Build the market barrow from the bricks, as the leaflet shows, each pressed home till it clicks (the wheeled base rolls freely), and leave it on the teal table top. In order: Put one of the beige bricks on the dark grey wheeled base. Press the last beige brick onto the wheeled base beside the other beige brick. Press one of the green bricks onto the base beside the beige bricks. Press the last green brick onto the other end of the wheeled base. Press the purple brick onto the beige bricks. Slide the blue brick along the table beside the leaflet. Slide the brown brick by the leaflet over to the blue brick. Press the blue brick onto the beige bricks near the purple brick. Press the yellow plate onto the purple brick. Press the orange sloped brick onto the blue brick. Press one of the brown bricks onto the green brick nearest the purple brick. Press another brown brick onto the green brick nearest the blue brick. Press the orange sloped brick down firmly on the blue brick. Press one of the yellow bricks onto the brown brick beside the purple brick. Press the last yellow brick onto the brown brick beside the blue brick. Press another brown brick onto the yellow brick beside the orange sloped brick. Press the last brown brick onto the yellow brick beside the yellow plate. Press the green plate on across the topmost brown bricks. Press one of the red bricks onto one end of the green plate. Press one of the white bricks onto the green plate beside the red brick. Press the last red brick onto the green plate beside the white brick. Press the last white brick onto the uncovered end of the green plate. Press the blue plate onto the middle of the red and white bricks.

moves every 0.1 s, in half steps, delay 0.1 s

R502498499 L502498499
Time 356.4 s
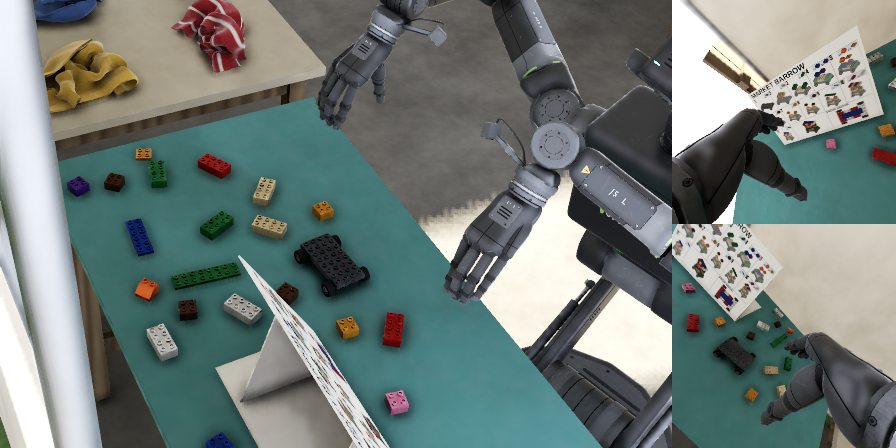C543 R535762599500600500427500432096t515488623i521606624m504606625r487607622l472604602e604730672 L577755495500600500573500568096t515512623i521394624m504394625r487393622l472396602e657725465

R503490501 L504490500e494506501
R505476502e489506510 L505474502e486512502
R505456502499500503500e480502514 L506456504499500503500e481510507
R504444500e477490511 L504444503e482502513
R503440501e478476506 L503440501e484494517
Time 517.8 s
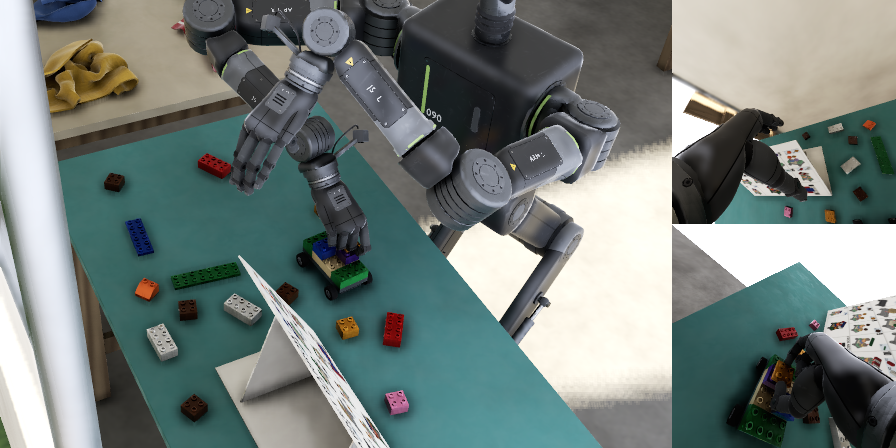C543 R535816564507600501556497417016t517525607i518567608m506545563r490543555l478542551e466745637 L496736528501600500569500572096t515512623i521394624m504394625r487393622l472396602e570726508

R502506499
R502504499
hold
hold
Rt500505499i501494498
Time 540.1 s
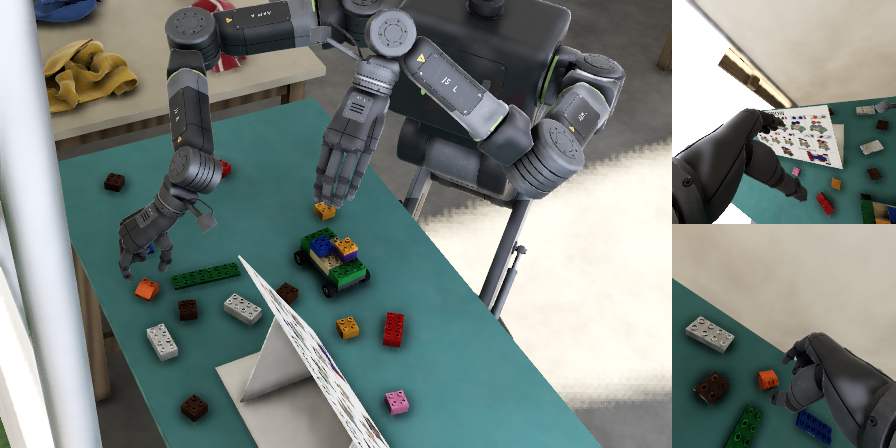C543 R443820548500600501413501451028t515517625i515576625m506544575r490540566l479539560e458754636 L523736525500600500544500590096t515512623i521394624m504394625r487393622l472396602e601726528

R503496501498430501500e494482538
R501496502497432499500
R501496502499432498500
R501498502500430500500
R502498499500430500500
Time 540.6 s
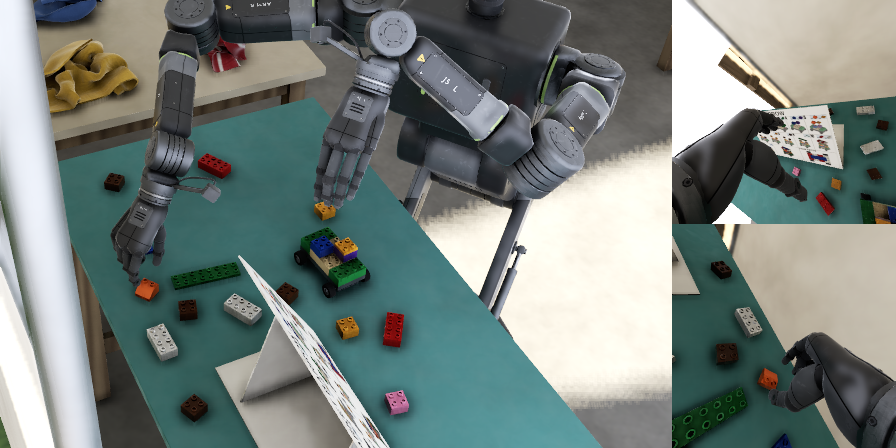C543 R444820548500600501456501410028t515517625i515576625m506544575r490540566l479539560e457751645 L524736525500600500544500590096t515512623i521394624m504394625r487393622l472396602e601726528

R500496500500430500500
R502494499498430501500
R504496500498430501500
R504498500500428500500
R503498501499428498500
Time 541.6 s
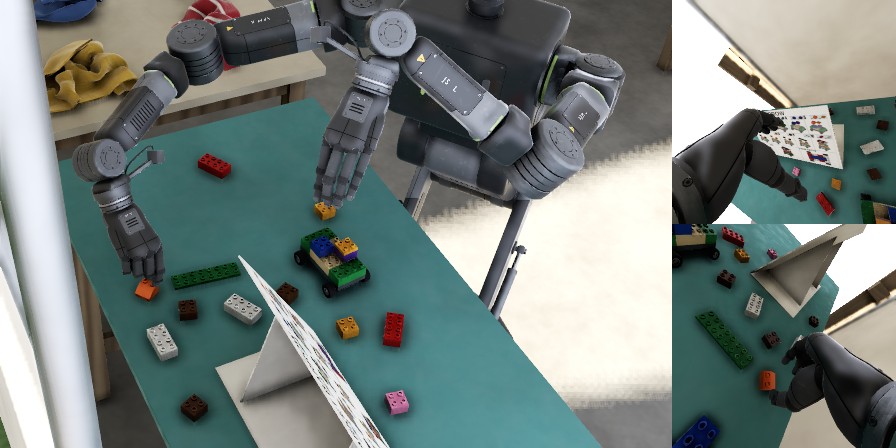C543 R443820548501600500568500426028t515517625i515576625m506544575r490540566l479539560e460758631 L523736525501600500544500590096t515512623i521394624m504394625r487393622l472396602e601726528

R503496501501448502500
R503496501501460502500
R503496501501478502500
hold
hold
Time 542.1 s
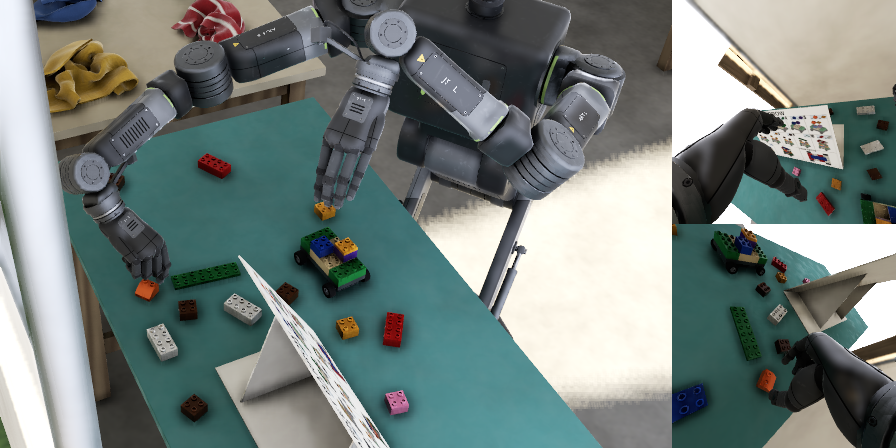C543 R444820547500600500589500454028t515517625i515576625m506544575r490540566l479539560e465758616 L524736525500600500544500590096t515512623i521394624m504394625r487393622l472396602e601726528

hold
R503498501500500500500
hold
hold
R504496503
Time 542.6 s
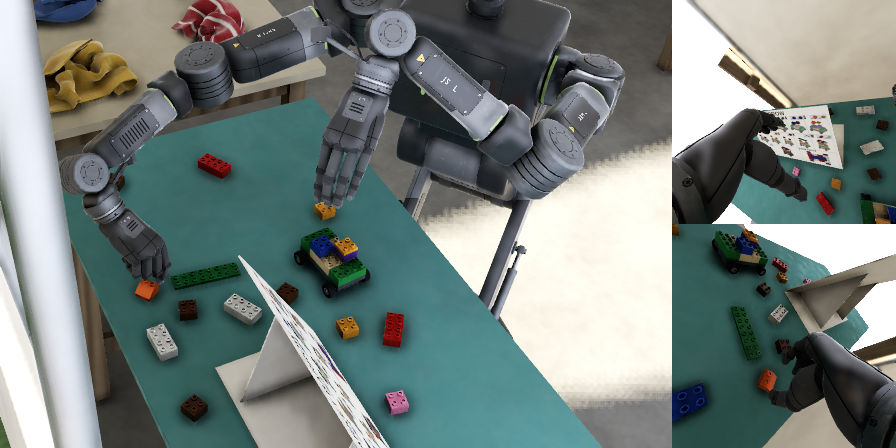C543 R443821548500600500589500454028t515517625i515576625m506544575r490540566l479539560e465758615 L523736525500600500544500590096t515512623i521394624m504394625r487393622l472396602e601726528

hold
hold
R501512502
R501528502
R504540503
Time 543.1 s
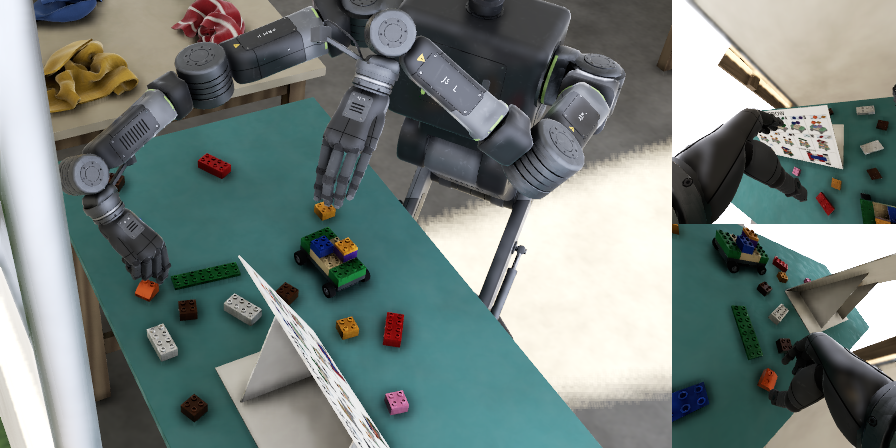C543 R443822548500600500589500454028t515517625i515576625m506544575r490540566l479539560e466759615 L524736525500600500544500590096t515512623i521394624m504394625r487393622l472396602e601726528

R504538500
R503532501
R503522501
R504510503
hold
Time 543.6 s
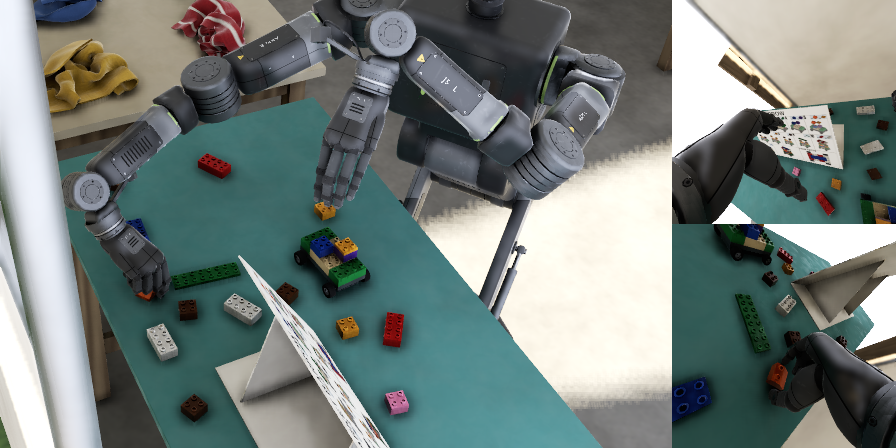C543 R443831548500600500589500454028t515517625i515576625m506544575r490540566l479539560e469763611 L523736525501600500544500590096t515512623i521394624m504394625r487393622l472396602e601726528

hold
Rt500504500i500497500
Rt500506500i500495500
Rt500506500i500495500
Rt500505500i500495500
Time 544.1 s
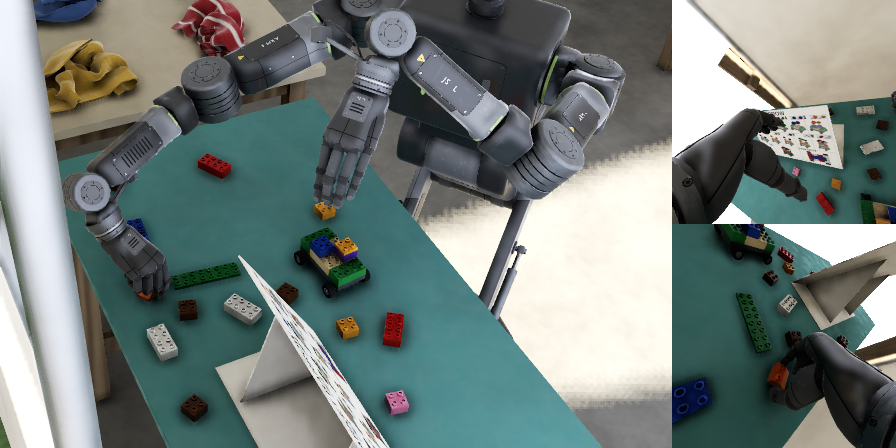C543 R443831548500600500589500454024t515520625i515574626m506544575r490540566l479539560e469763611 L523736525500600500544500590096t515512623i521394624m504394625r487393622l472396602e601726528

Rt500505500i500495500
Rt500505500i500495500
Rt500505500i500494500
Rt500507498i500492498m500500499r500500499l500500499
Rt501515495i502485495m500500497r500500497l500500497
Rt502522493i503479493
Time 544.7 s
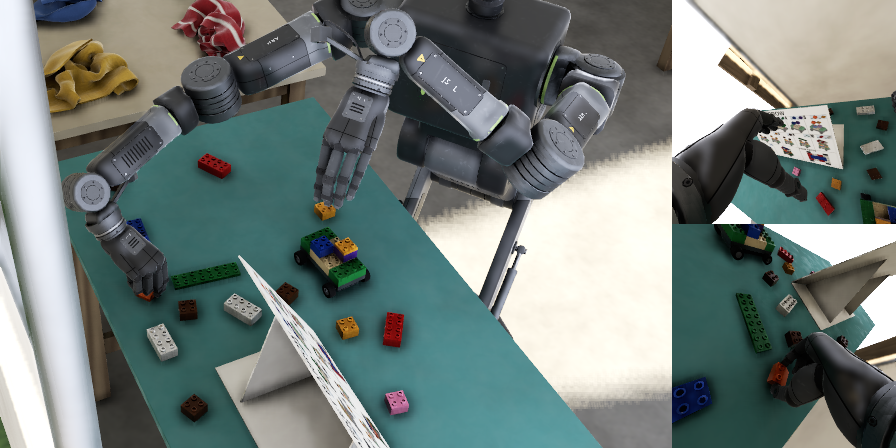C543 R443831548500600500589500454015t515525625i515568626m506543574r490540566l479539559e469763611 L523736525500600500544500590096t515512623i521394624m504394625r487393622l472396602e601726528

R504494503m500500497r500500497l501500497
R507476501t502522493m500500497r500500497e489484514
R512458503m500500497l501501498
R530452508500504500500m500500497r500500497l500500498
R549458514500508500500
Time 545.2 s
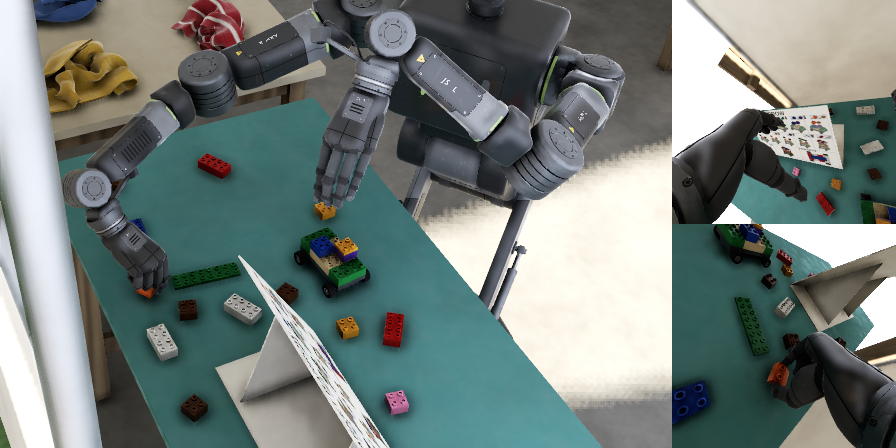C543 R444827548500600500589500454014t515527624i515567625m506544569r490540561l479540555e466761614 L523736525501600500544499590096t515512623i521394624m504394625r487393622l472396602e601726528

R562460519500512500500i503479493m500500497r500501497l500500498
R579462522498514501500
R596466525497516499500m500500497r500501498l500501498
R609468528499518498500e483478577
R614470530499520498500e489476570
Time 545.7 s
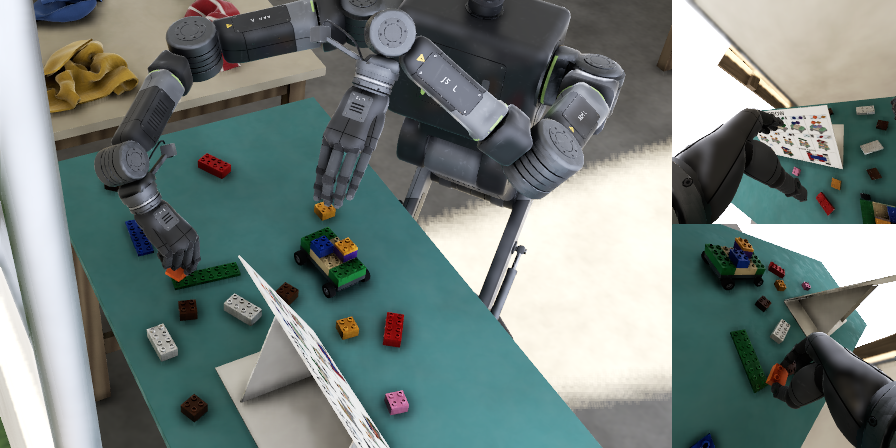C543 R458819552499600500584501446014t515527624i515567625m506544566r490541558l479540553e459756635 L523736525501600500544499590096t515512623i521394624m504394625r487393622l472396602e601726528

R614472530500520500500t501521494m500501498r500501499l500501499e493478554
R612474531499518498500
R611474529499518498500
R611474529499518498500r499502499
R611474529502518499500
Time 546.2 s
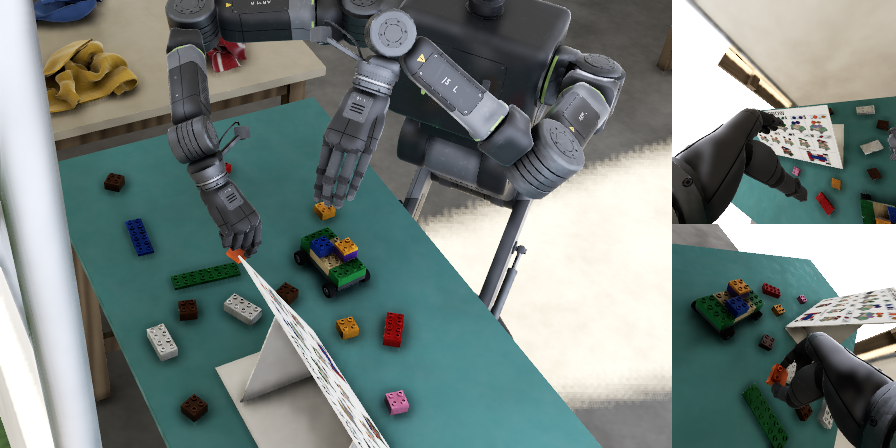C543 R488812559499600500573501432014t515527624i515567625m506545563r490542556l478541551e457751649 L524736525501600500544499590096t515512623i521394624m504394625r487393622l472396602e601726528

R611474529502520499500
R606474527499520498500
R602476527499518498500
R585480524501514497500
R569484518501512497500e501498475
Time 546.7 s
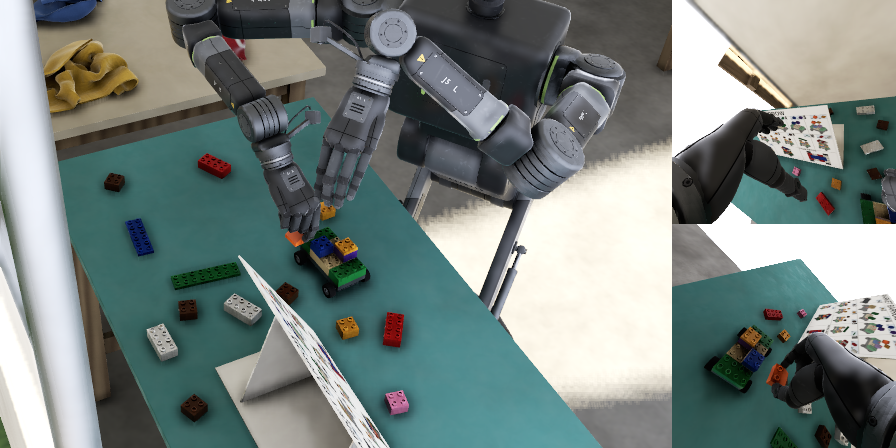C543 R512807565499600500562500422014t515527624i515567625m506545562r489543556l478541551e457750649 L524736525501600500544499590096t515512623i521394624m504394625r487393622l472396602e601726528

R541490511
hold
hold
R503498501
hold
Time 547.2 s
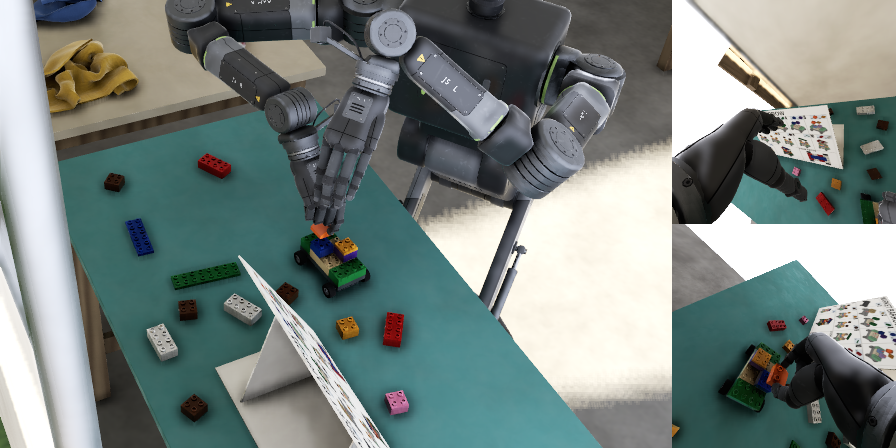C543 R523804569501600500557500418014t515527624i515567625m506545562r489543556l478541551e457750646 L523736525501600500544500590096t515512623i521394624m504394625r487393622l472396602e601726528

R504502498
R504516498501500502500
R504526500
R504528500
R503524501
R504516500498500501500
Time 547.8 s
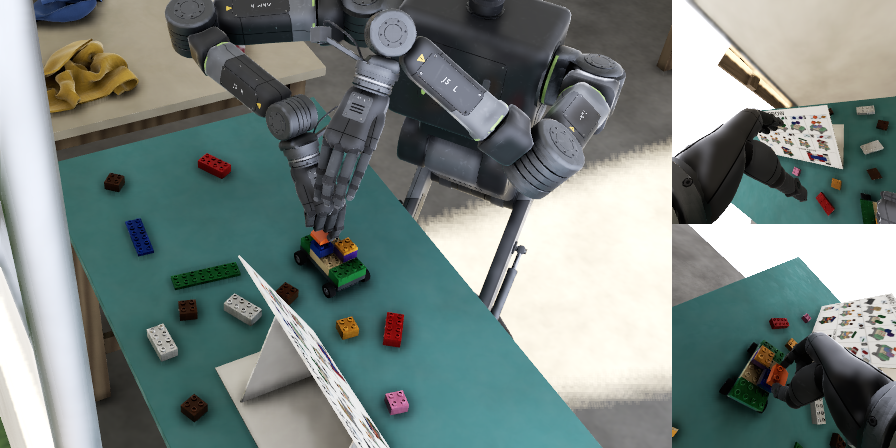C543 R523809568500600501557501418014t515527624i515567625m506545562r489543556l478541551e457752645 L523736525500600500544500590096t515512623i521394624m504394625r487393622l472396602e601726528

R505510502
R505508502
R504512503
R503514501
R502518504
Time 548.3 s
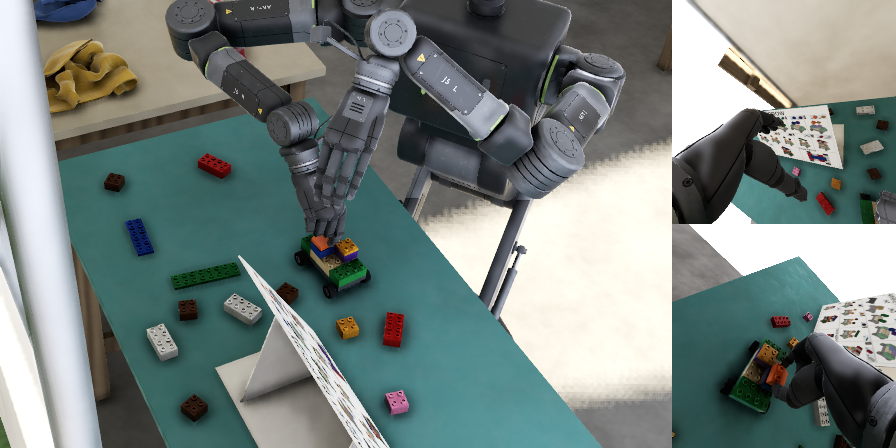C543 R524811568500600499557500418014t514527624i515567625m506545562r489543556l478541551e458753645 L524736525500600500544500590096t515512623i521394624m504394625r487393622l472396602e601726528

R500522504
R501524506
hold
hold
hold
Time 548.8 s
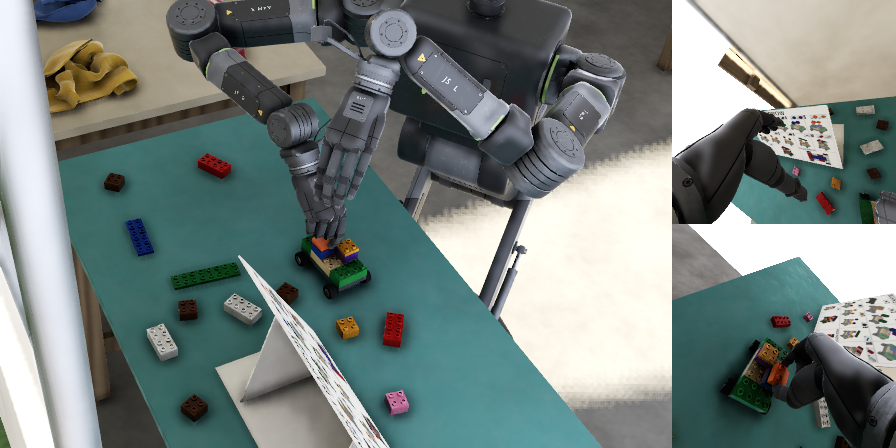C543 R524812568500600499557499418014t514527624i515567625m506545562r489543556l478541551e458754645 L524736525500600500544500590096t515512623i521394624m504394625r487393622l472396602e601726528

R501508502
R503498501
R504492498
R504488500
hold
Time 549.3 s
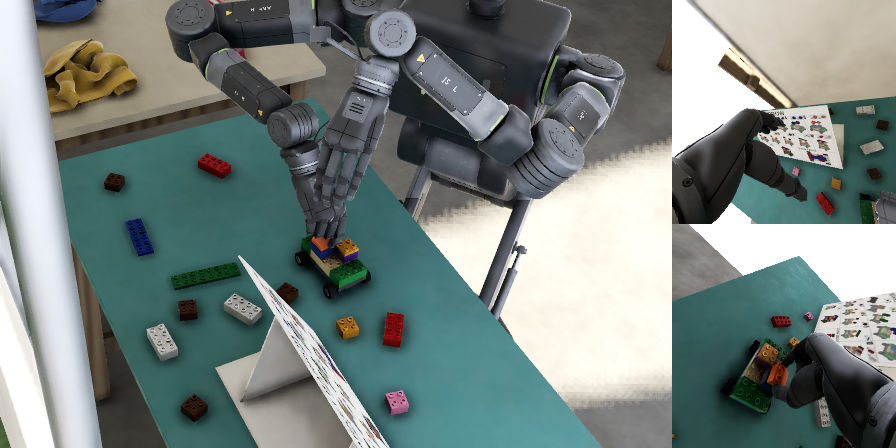C543 R524812568500600500557500418014t514526624i515567625m506545562r489543556l478541551e458754644 L523736525501600500544499590096t515512623i521394624m504394625r487393622l472396602e601726528

R503492501
hold
hold
hold
R502498504501504497500
R501498506502508495500
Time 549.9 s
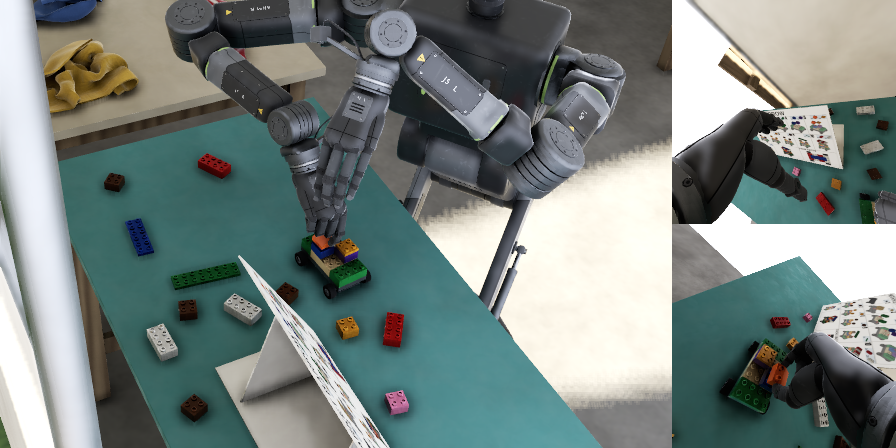C543 R524811567500600500557500418014t514526624i515567625m506545562r489543556l478541551e458753644 L523736525500600500544500590096t515512623i521394624m504394625r487393622l472396602e601726528

hold
R502500504
R504504503
R504508503
R505506502
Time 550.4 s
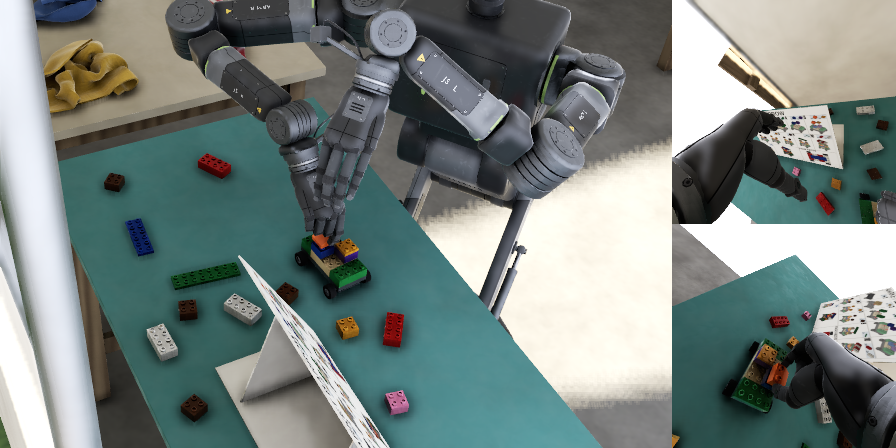C543 R524811568502600501554500416014t514526624i515567625m506545562r489543556l478541551e458754645 L523736525500600500544500590096t515512623i521394624m504394625r487393622l472396602e601726528

hold
R502500499
R499502498
R500504500
R501508502
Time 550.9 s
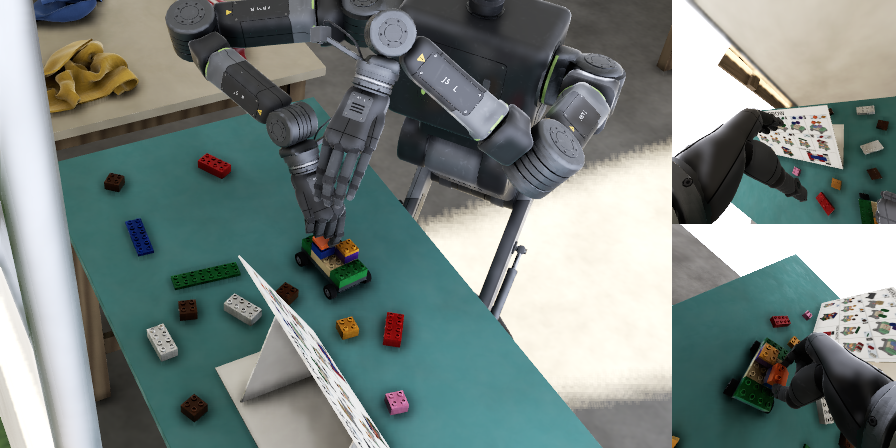C543 R524812568502600501554499416014t514526624i515567625m506545562r489543556l478541551e458754645 L524736525500600500544500590096t515512623i521394624m504394625r487393622l472396602e601726528

R501512502
R499514503
R499514503
hold
R499514503
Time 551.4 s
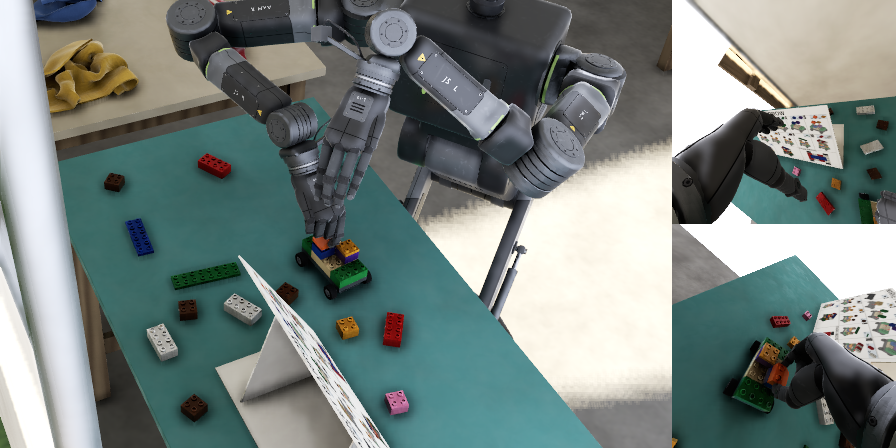C543 R524812568503600500554499416014t514526624i515567625m506545562r489543556l478541551e458754645 L524736525500600500544500590096t515512623i521394624m504394625r487393622l472396602e601726528

hold
hold
R501506502
R503498501
R502494499
R502490499
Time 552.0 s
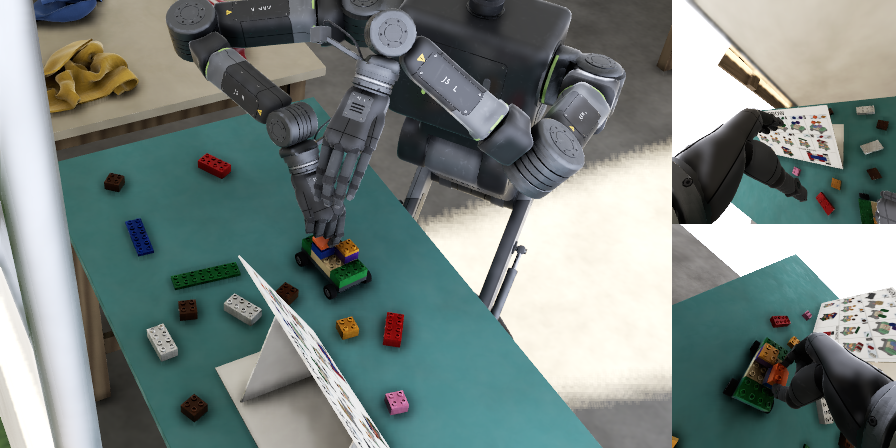C543 R524812568502600501554499416014t514526624i515567625m506545562r489543556l478541551e458754645 L523736525501600500544500590096t515512623i521394624m504394625r487393622l472396602e601726528

R503490501
hold
hold
hold
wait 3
R504498500
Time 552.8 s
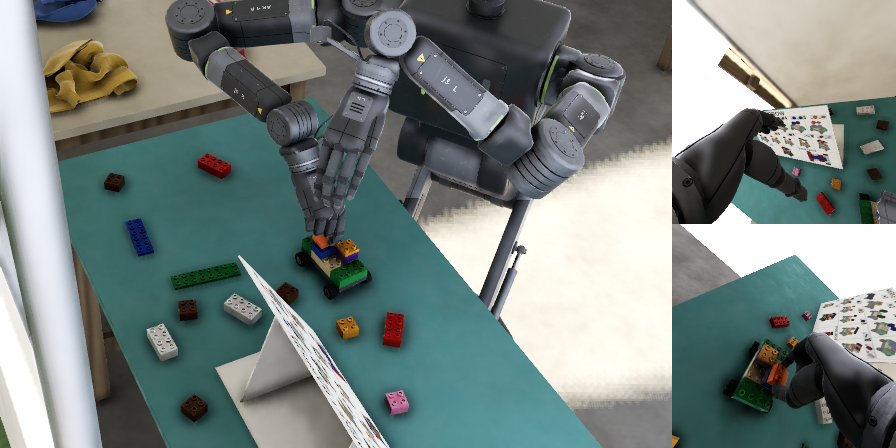C543 R524811568502600501554500416014t514526624i515567625m506545562r489543556l478541551e458754645 L523736525500600500544500590096t515512623i521394624m504394625r487393622l472396602e601726528

hold
hold
hold
R502498499501500497500
R502498499503500496500
hold
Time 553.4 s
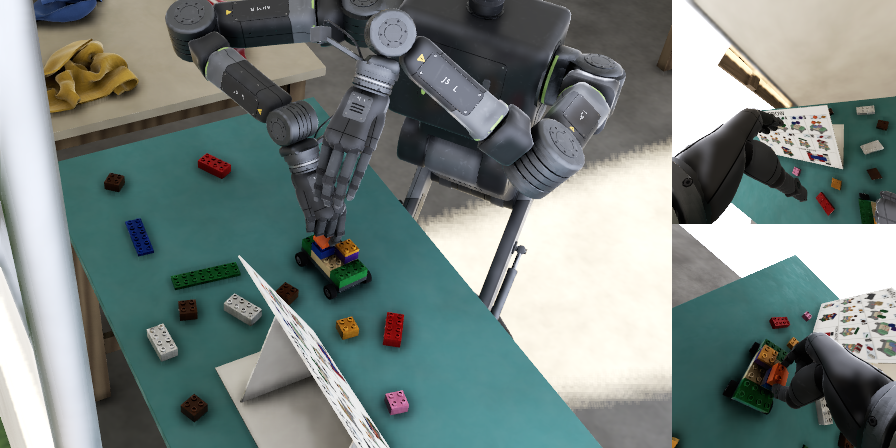C543 R524811568503600502554499416014t514526624i515567625m506545562r489543556l478541551e458754645 L524736525500600500544500590096t515512623i521394624m504394625r487393622l472396602e601726528

R503500501
R503504501
R503506501
R504506503
hold
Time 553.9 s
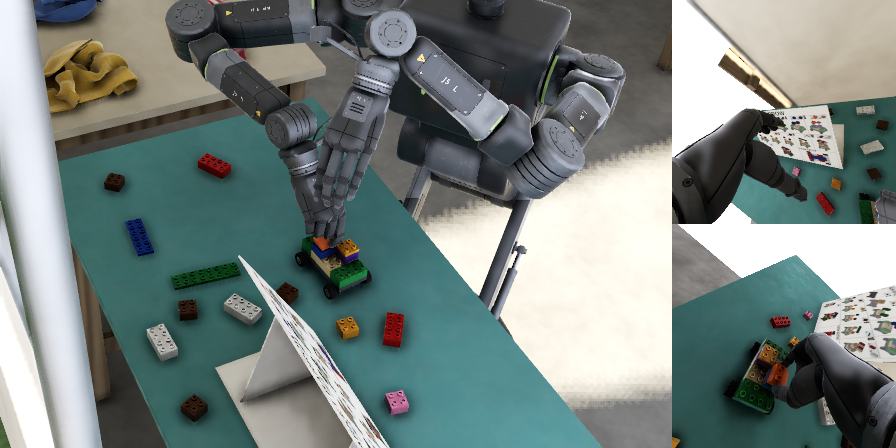C543 R524812568504600502554500416014t514526624i515567625m506545562r489543556l478541551e458754645 L524736525500600500544500590096t515512623i521394624m504394625r487393622l472396602e601726528

R503502501
R499502498
R500504500
R501508502
R501512502
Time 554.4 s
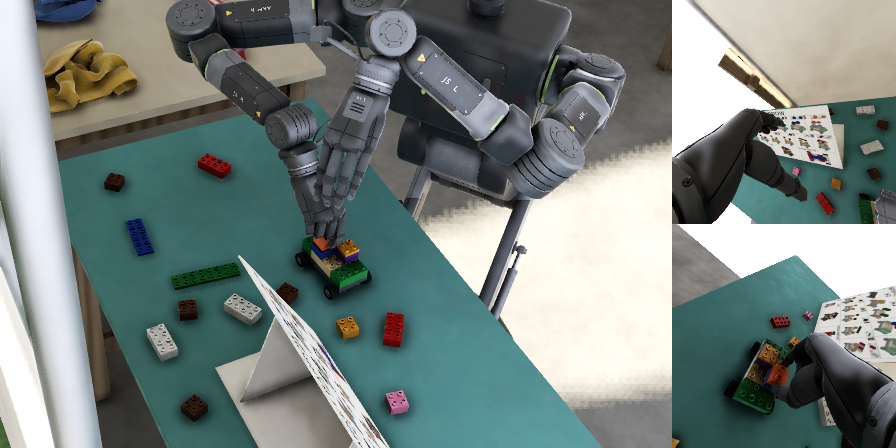C543 R525812568504600502554499416014t514526624i515567625m506545562r489543556l478541551e458754645 L524736525500600500544500590096t515512623i521394624m504394625r487393622l472396602e601726528

R499516503
hold
hold
hold
hold
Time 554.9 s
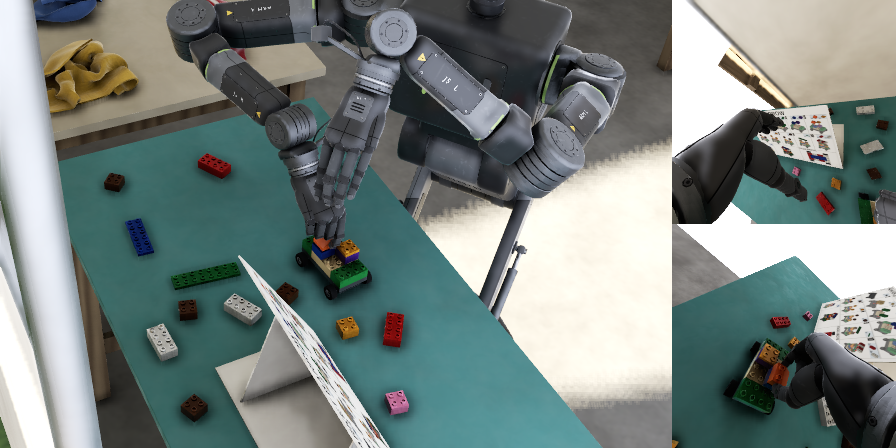C543 R525812568504600501554499416014t514526624i515567625m506545562r489543556l478541551e458755645 L524736525500600500544500590096t515512623i521394624m504394625r487393622l472396602e601726528

R501508502
R503500501e498492496
R503494501
R503490501
hold
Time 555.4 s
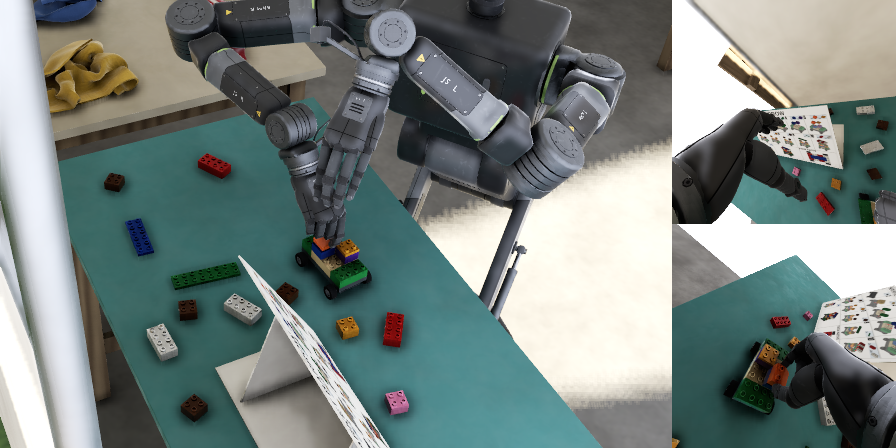C543 R525812568504600502554500416014t514526624i515567625m506545562r489543556l478541551e458754644 L523736525501600500544499590096t515512623i521394624m504394625r487393622l472396602e601726528

hold
R504496500
hold
hold
hold
R501496502
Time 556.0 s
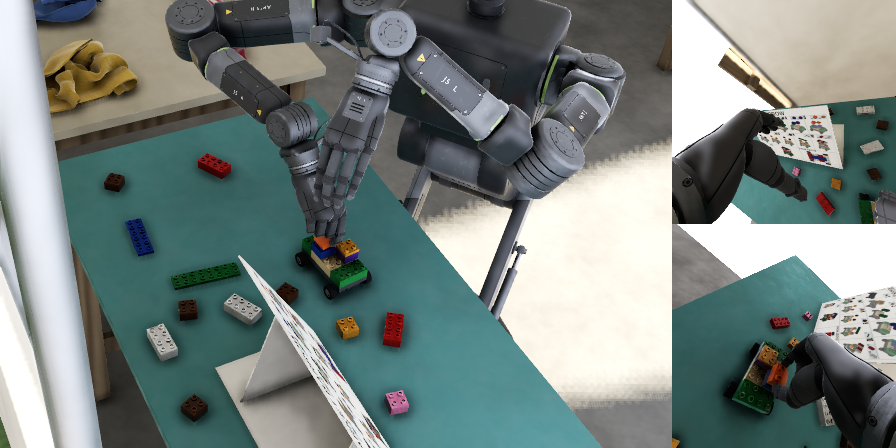C543 R525811568504600502554500416014t514526624i515567625m506545562r489543556l478541551e458753644 L523736525500600500544500590096t515512623i521394624m504394625r487393622l472396602e601726528

R499496503
hold
R501500502
R503504501
R503508501
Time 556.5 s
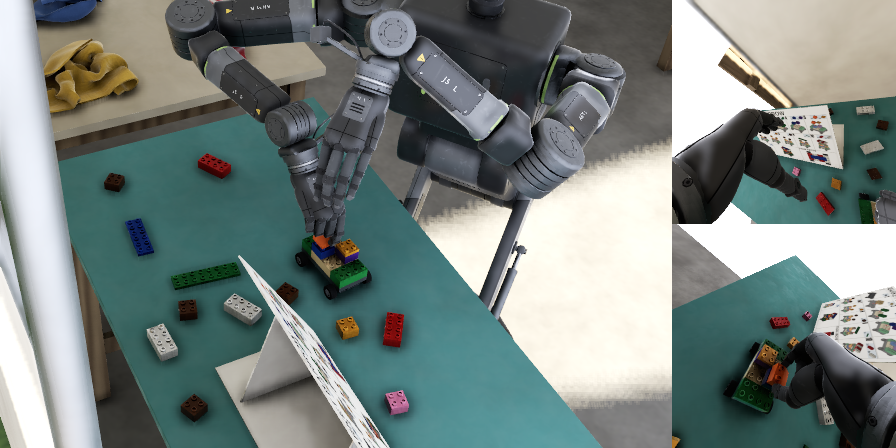C543 R524811568504600502554500416014t514526624i515567625m506545562r489543556l478541551e457753645 L523736525500600500544500590096t515512623i521394624m504394625r487393622l472396602e601726528

R503506501
R504502503
R500502500
R499502498
R499504498
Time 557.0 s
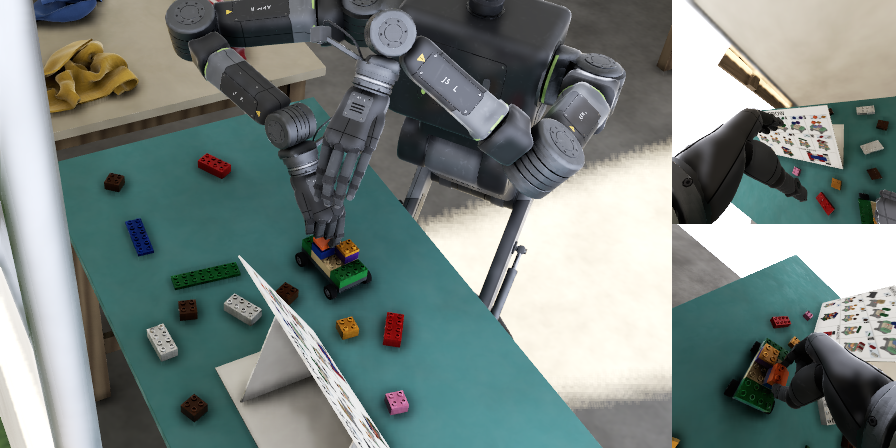C543 R524812568504600502554499416014t514526624i515567625m506545562r489543556l478541551e458754645 L524736525500600500544500590096t515512623i521394624m504394625r487393622l472396602e601726528

R501508502
R502512504
R500516504
hold
R500514504503502501500
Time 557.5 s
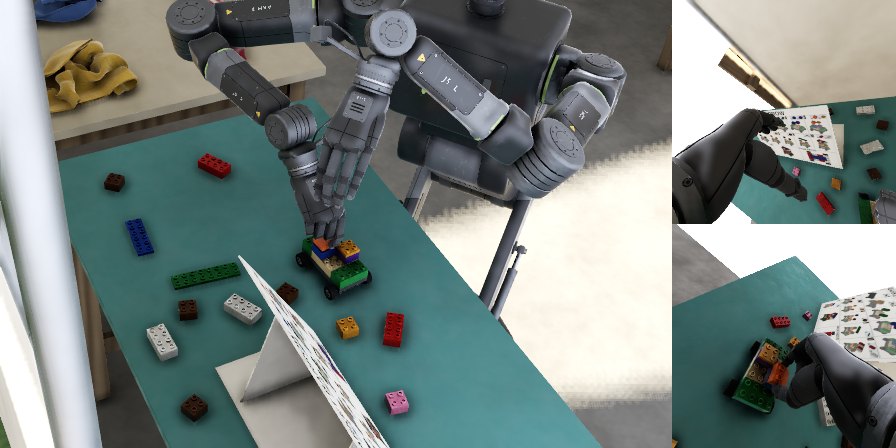C543 R524812568504600501554499416014t514526624i515567625m506545562r489543556l478541551e458754645 L524736525500600500544500590096t515512623i521394624m504394625r487393622l472396602e601726528

hold
hold
R501508502
R503500501
R503494501
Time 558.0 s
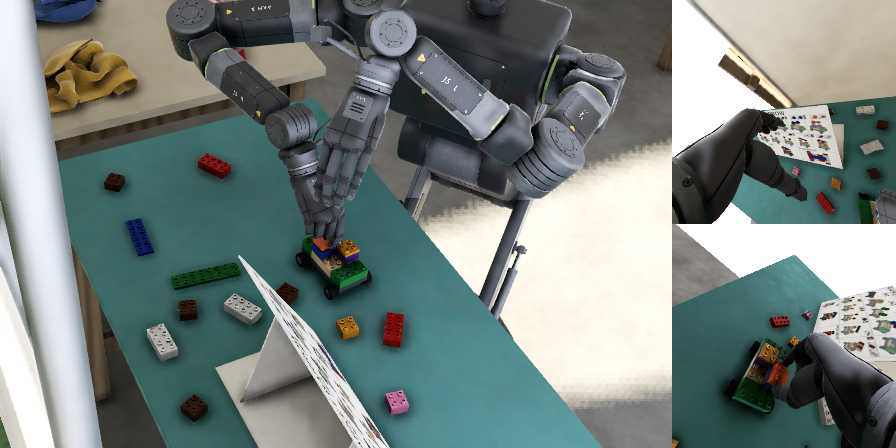C543 R524812568504600502554499416014t514526624i515567625m506545562r489543556l478541551e458754645 L524736525500600500544500590096t515512623i521394624m504394625r487393622l472396602e601726528

R503490501
R503490501
hold
hold
hold
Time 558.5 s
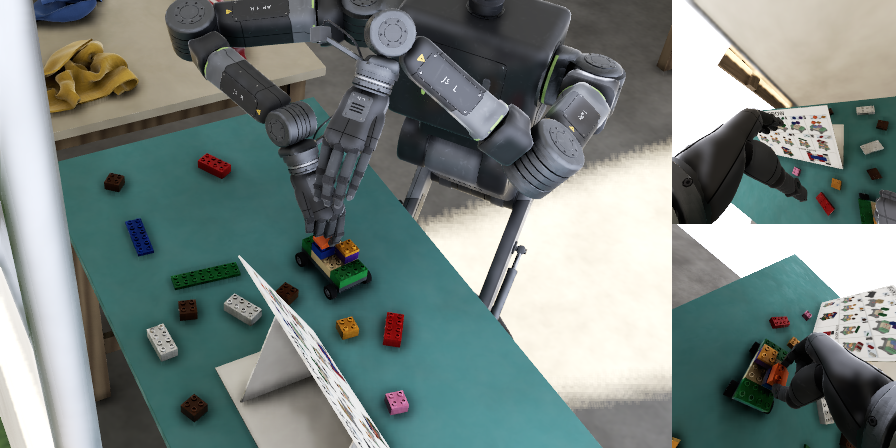C543 R524811568504600502554500416014t514526624i515567625m506545562r489543556l478541551e457753645 L523736525501600500544500590096t515512623i521394624m504394625r487393622l472396602e601726528

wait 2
R503496501
hold
R503498501
R503504501
R503508501
R504506503
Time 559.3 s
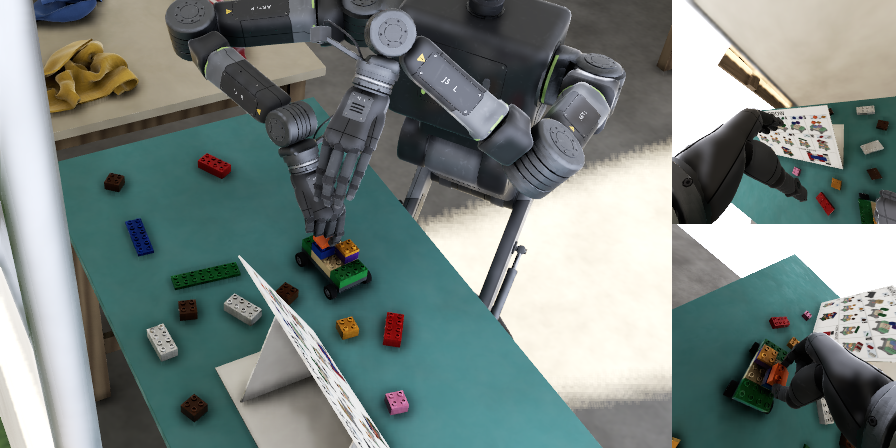C543 R524811568504600502554500416014t514526624i515567625m506545562r489543556l478541551e458753645 L524736525500600500544500590096t515512623i521394624m504394625r487393622l472396602e601726528

R505502502
R503500501
R500502500
R500504500
R501506502
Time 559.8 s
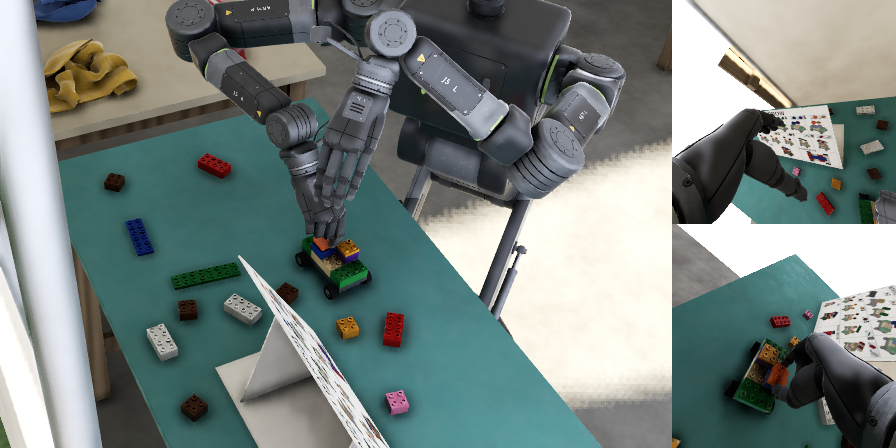C543 R525812568504600502554500416014t514526624i515567625m506545562r489543556l478541551e458754645 L524736525500600500544500590096t515512623i521394624m504394625r487393622l472396602e601726528

R501512502
R501516502
hold
R500514504
hold
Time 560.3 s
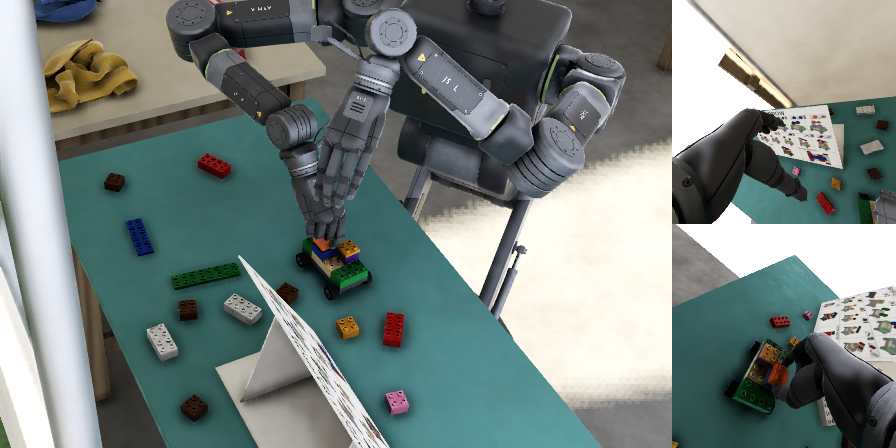C543 R525812568504600501554499416014t514526624i515567625m506545562r489543556l478541551e458754645 L524736525500600500544500590096t515512623i521394624m504394625r487393622l472396602e601726528

hold
hold
R501506502
R503498501
R503494501
